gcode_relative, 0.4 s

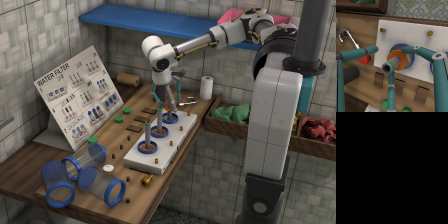R 447 -539 896, -15 -35 -93, 35 86 -38, 56, tips 0 -40 200, 28 14 201, -28 14 201. Base. Camera -25 849 1702, 29 -82 -50, -93 -36 5

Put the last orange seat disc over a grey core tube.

G91 G1 X0.0 Y0.3 Z-19.2 A0.0 B0.3 C-0.1 S40.6
